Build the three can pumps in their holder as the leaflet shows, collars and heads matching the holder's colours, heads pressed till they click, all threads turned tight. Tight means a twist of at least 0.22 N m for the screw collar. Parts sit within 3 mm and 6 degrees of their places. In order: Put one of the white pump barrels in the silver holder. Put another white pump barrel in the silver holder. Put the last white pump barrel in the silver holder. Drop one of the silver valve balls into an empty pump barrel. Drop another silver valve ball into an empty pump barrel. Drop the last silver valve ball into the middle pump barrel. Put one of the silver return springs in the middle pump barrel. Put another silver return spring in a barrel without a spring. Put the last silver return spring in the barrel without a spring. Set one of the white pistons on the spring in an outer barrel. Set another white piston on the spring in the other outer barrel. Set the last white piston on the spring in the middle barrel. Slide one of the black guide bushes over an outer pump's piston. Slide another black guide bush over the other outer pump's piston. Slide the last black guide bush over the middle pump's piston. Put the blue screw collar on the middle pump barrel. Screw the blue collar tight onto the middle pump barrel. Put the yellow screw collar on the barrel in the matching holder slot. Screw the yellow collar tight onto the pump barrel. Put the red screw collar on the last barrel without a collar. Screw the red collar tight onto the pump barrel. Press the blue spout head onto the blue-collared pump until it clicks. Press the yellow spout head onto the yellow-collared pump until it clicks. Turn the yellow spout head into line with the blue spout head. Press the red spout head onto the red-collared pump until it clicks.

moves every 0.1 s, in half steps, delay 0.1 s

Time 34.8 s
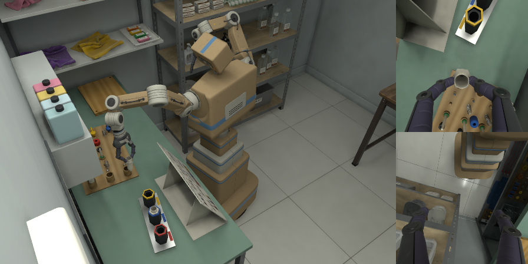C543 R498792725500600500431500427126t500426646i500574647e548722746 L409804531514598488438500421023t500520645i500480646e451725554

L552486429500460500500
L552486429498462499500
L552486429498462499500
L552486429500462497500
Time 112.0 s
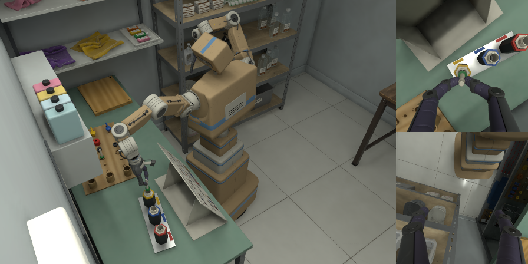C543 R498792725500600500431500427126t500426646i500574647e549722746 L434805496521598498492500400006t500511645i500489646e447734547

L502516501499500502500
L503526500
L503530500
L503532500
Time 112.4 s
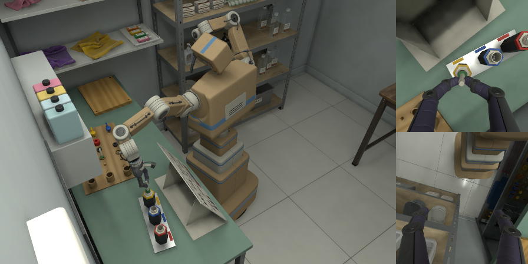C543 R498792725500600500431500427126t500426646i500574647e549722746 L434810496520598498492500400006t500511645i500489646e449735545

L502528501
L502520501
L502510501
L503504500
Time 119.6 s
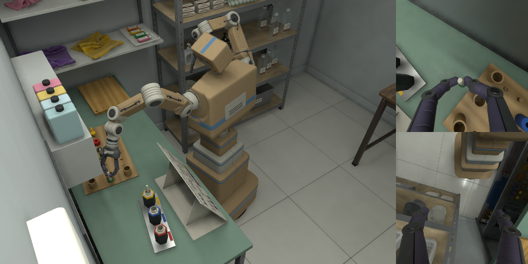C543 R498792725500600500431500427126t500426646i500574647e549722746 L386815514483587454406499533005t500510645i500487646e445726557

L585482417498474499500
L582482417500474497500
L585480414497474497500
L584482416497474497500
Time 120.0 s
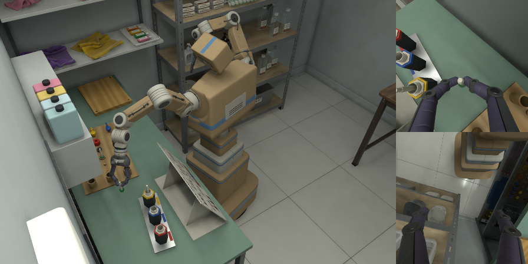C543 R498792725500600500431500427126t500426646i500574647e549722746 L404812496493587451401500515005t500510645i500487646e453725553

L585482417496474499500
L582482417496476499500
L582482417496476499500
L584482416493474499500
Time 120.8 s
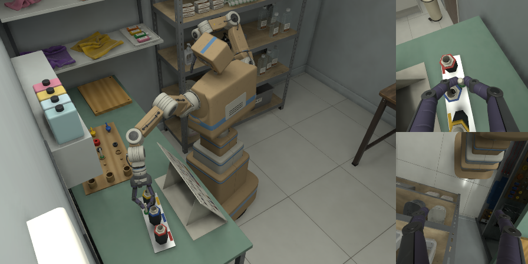C543 R498792725500600500431500427126t500426646i500574647e549722746 L439805461512584447402501479005t500510645i500487646e459731545

L568486432490480500500
L551494449493486499500
L528508471496492499500
L513514487
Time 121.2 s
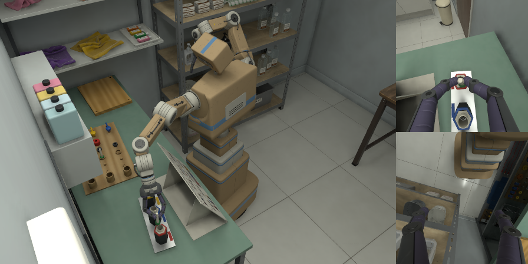C543 R498792725500600500431500427126t500426646i500574647e549723746 L451804448519582445406500467005t500510645i500487646e459738540

hold
hold
hold
hold
hold
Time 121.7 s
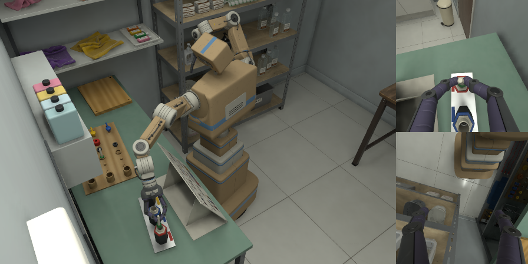C543 R498792725500600500431500427126t500426646i500574647e549723746 L452806447520581445406500466005t500510645i500487646e459740539

L504502501
L504506501
L506516499
L506526499
L504532501
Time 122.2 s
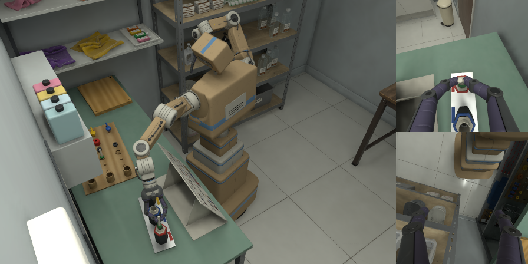C543 R498792725500600500431500427126t500426646i500574647e549722746 L452807447520581445406500466005t500510645i500487646e459741538

L503532503
L502526501
L503518500
L503510500
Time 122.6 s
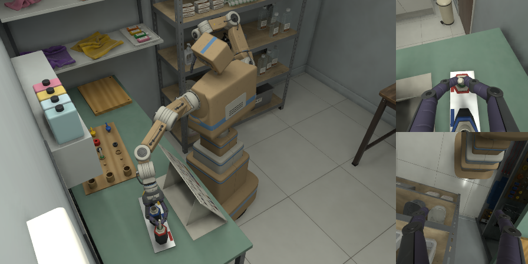C543 R498792725500600500431500427126t500426646i500574647e549723746 L452815447520581445406500466005t500510645i500487646e460743537

hold
hold
hold
Lt500492497i500512495
Lt500499500i500501500
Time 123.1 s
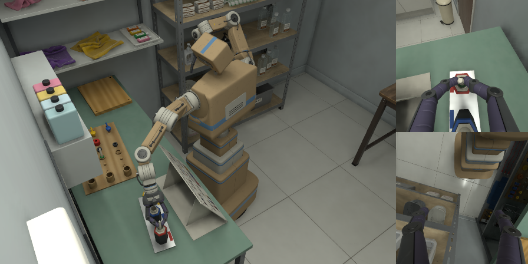C543 R498792725500600500431500427126t500426646i500574647e549723746 L452816447520581445406500466005t500510645i500487646e460744536

Lt500502500i500498500
Lt500504500i500496500
Lt500508499i500495499
Lt500507500i500495500
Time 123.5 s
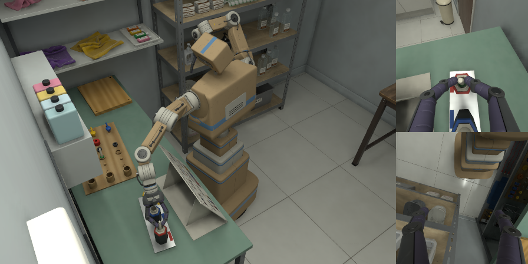C543 R498792725500600500431500427126t500426646i500574647e549723746 L452816447520581445406500466013t500513646i500484647e460744536

Lt500504500i500498500
hold
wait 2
L502490501
L502474504
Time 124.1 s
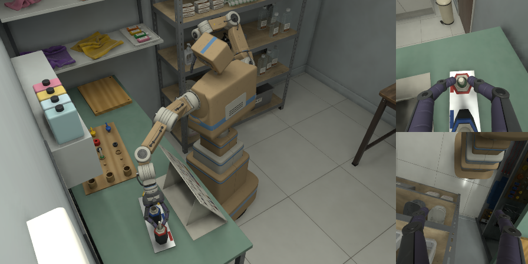C543 R498792725500600500431500427126t500426646i500574647e549723746 L452816447520581445406500466021t500519646i500481646e460744536

L492460517502502501500t500502500i500498500
L473452540504504501500
L457460563508508499500i500499500
L445482581511510499500
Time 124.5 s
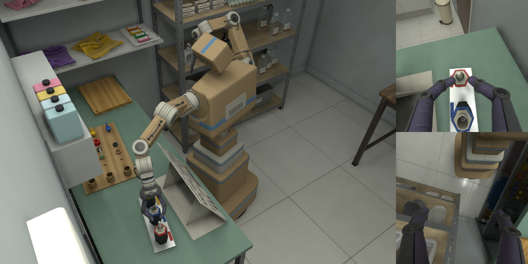C543 R498792725500600500431500427126t500426646i500574647e549723746 L448808453519582446405500468024t500520646i500480646e459739539

L436502589511512499500
L436508589511512499500
L434508591511512499500
L437506591513512500500
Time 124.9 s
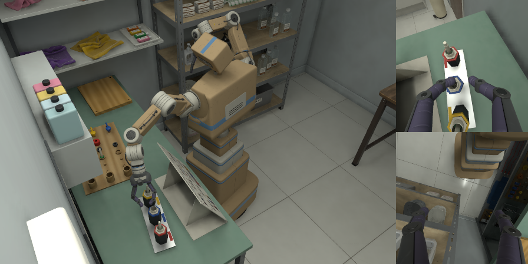C543 R498792725500600500431500427126t500426646i500574647e548722746 L435809471515585450403504477024t500521646i500480646e457730547

L436506592513514500500
L436508592513514500500
L434508591511514499500
L434508591510512500500
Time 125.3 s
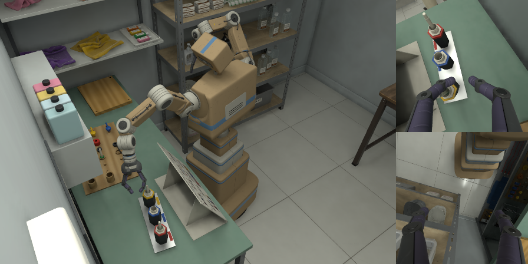C543 R498792725500600500431500427126t500426646i500574647e549722746 L421811490511589455401506487024t500521646i500480646e454725552

L436508589512512502500
L437506588512514502500
L437506591512514502500
L437506591510514500500
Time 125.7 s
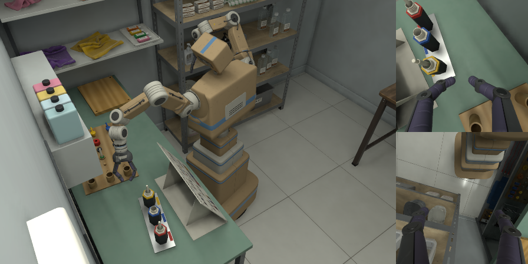C543 R498792725500600500431500427126t500426646i500574647e549722746 L406812509507591460400506497024t500521646i500480646e448724557

L436508589510514500500
L434506588510514500500
L436506589512514502500
L437506588510514503500
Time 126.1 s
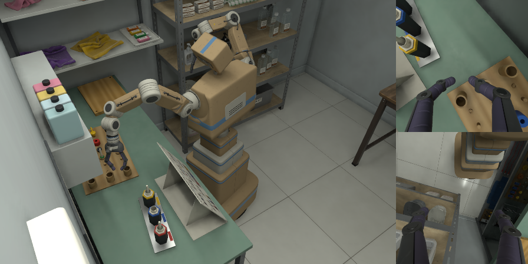C543 R498792725500600500431500427126t500426646i500574647e549722746 L392814528504594466400506507024t500521646i500480646e441724562

L437506588509514502500
L437506588509514502500
L437506591510514503500
L437506588510514503500
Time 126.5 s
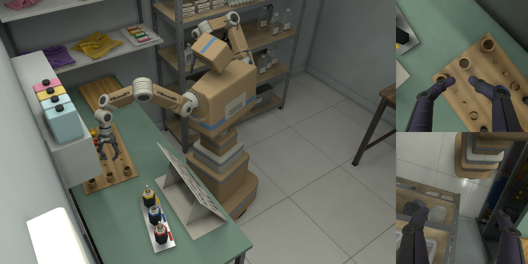C543 R498792725500600500431500427126t500426646i500574647e549722746 L378817547500596471402505517024t500521646i500480646e432726569

L438504586507514503500
L437506588507514503500
L439506585507514503500
L448506574507512503500
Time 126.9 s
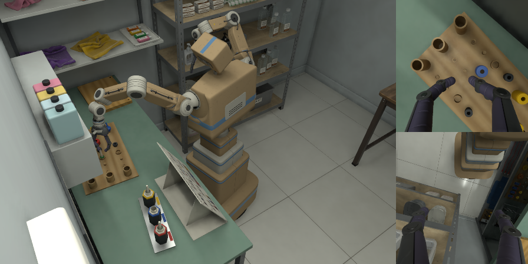C543 R498792725500600500431500427126t500426646i500574647e549722746 L365819565496597477404502527024t500521646i500480646e423730578

L463510552506510505500
L484516526
L495514509
hold
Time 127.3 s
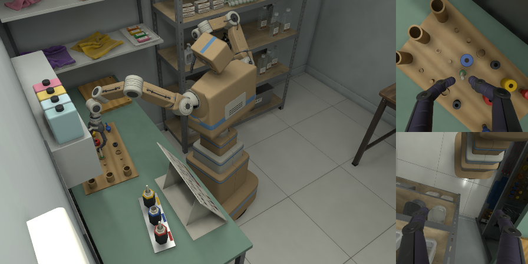C543 R498792725500600500431500427126t500426646i500574647e549722746 L358822574493598480405500532024t500521646i500480646e418733585

L502498501
hold
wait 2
L504502501
L506514502501500498500
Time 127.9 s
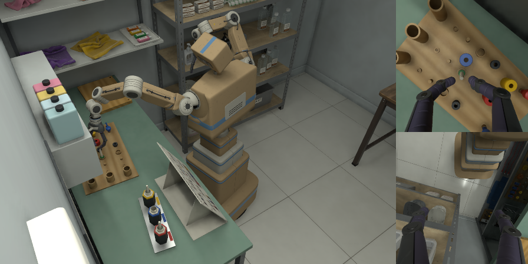C543 R498792725500600500431500427126t500426646i500574647e549722746 L357823575493598480405500532024t500521646i500480646e418734585

L506530505
L505544504
L504546501t500496500i500504500
L503534500
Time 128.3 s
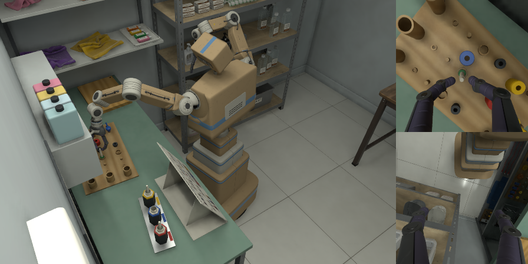C543 R498792725500600500431500427126t500426646i500574647e549722746 L358830575494598480405500532024t500520646i500480646e416737584

L503516500t500496500i500504500
Lt500496500i500504500
Lt500496500i500504500
Lt500496500i500504500
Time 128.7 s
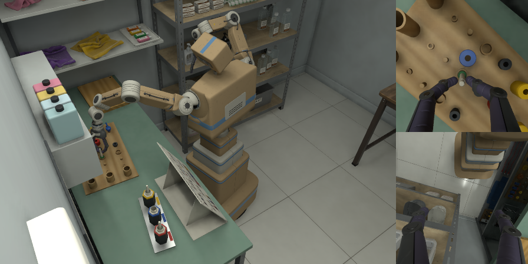C543 R498792725500600500431500427126t500426646i500574647e549722746 L358834575494598481405500532013t500515646i500485646e414739583

Lt500496500i500505500
Lt500501500i500502500
Lt500495498i500508497
L503488500t500489495i500516492
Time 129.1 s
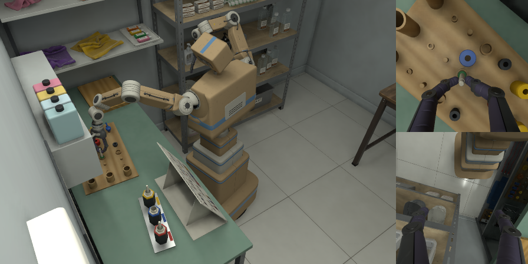C543 R498792725500600500431500427126t500426646i500574647e549722746 L358834575494598481405500532009t500513646i500487647e415739583

L503472500t500483492i500522488
L508444496i500521489
L514418489500498500500i500521490
L530410470500492500500
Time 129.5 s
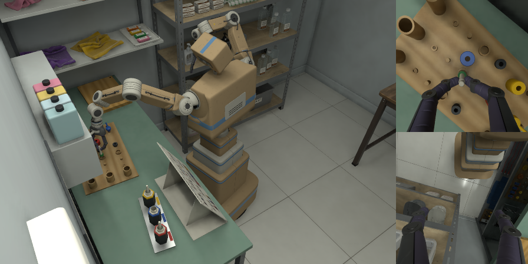C543 R498792725500600500431500427126t500426646i500574647e549722746 L358827575493598481405500532006t500511645i500489646e416736583

L547420445500486500500
L562444427501482498500
L569462417501478498500
L573474413501476498500
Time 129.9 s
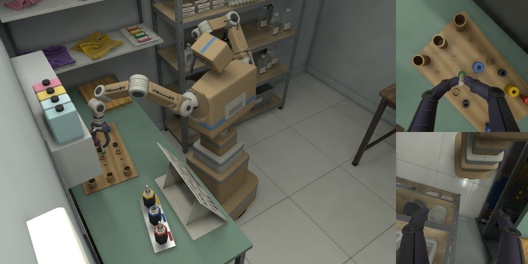C543 R498792725500600500431500427126t500426646i500574647e549722746 L368812563495598481402499522006t500511645i500489646e426727577

L573476413501476498500
L575476414498476499500
L575476414498476499500
L574474411498478499500
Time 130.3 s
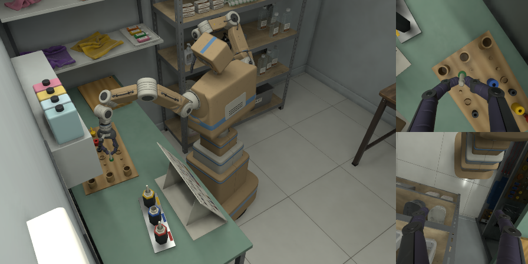C543 R498792725500600500431500427126t500426646i500574647e549722746 L383808545498598481400499505006t500511645i500489646e438724566

L574474411500478497500
L573474413498476499500
L573476413498476499500
L573476413498478499500
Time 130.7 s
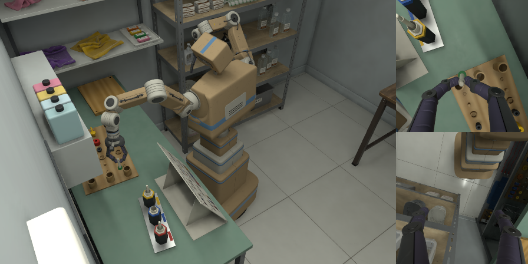C543 R498792725500600500431500427126t500426646i500574647e549722746 L398803526502598482401500488006t500511645i500489646e448722559

L572476414498478499500
L572474414498476499500
L573474413498476499500
L572476414498478499500
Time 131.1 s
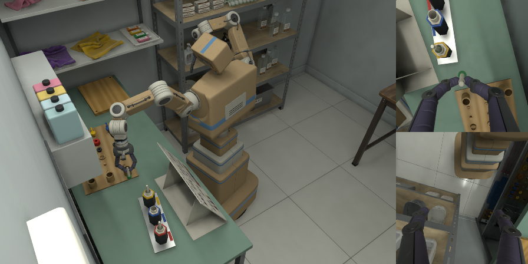C543 R498792725500600500431500427126t500426646i500574647e549722746 L413799508505598483404500472006t500511645i500489646e454722556

L573476413497478500500
L572476414496478499500
L572476414497478497500
L572482414497478497500
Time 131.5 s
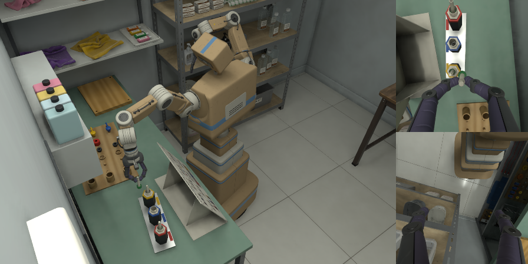C543 R498792725500600500431500427126t500426646i500574647e549722746 L428794489508598483410500457006t500511645i500489646e454725552

L571496416496478499500
L559522430496480499500
L542550451497486500500
L520558475
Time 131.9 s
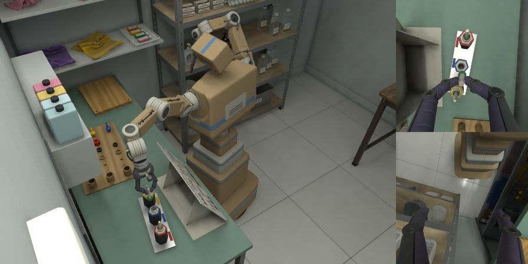C543 R498792725500600500431500427126t500426646i500574647e549723746 L441796474511598483417500444006t500511645i500489646e451735545

L510546490498498499500
L504526498
L502510501
hold
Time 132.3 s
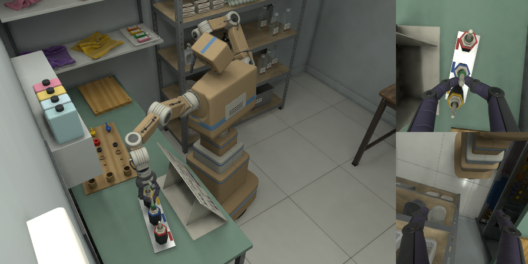C543 R498792725500600500431500427126t500426646i500574647e549723746 L443805471512598483418500443006t500511645i500489646e453740541

hold
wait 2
L503500500
L504506501
L506516502
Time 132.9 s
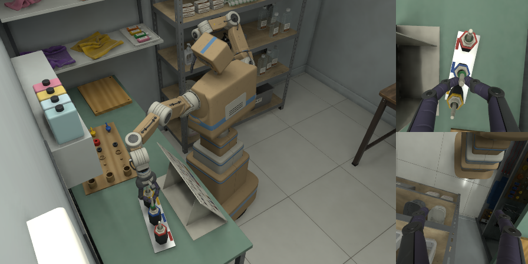C543 R498792725500600500431500427126t500426646i500574647e549722746 L443805471512598483418500443006t500511645i500489646e453740541

L506524502
L504530501
L503534500
L503530500
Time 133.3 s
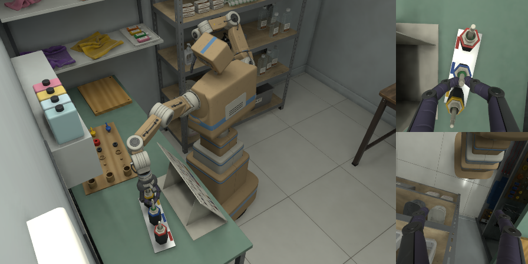C543 R498792725500600500431500427126t500426646i500574647e549722746 L443811472512598483418500443006t500511645i500489646e455740540

L504522501
L503510503
hold
hold
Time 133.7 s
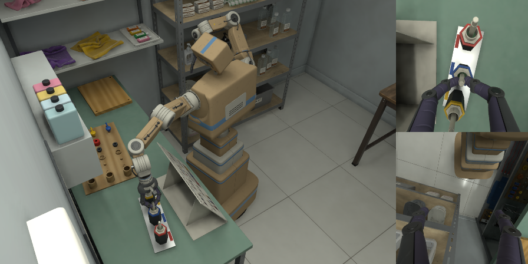C543 R498792725500600500431500427126t500426646i500574647e549723746 L443816472512598483418500443006t500511645i500489646e456742539

L503498500
hold
Lt500492497i500512495
Lt500499500i500501500
Lt500502500i500498500
Lt500504500i500496500
Lt500504499i500496499
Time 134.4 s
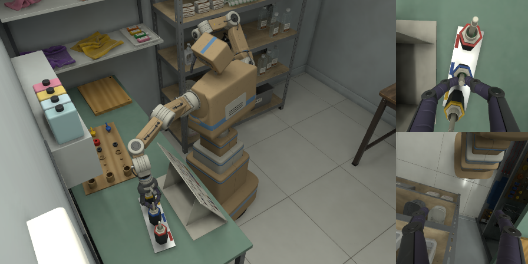C543 R498792725500600500431500427126t500426646i500574647e549723746 L443816472512598483418500443009t500513646i500487646e456742538

hold
Lt500503500i500498500
Li500498501
Lt500502501
hold
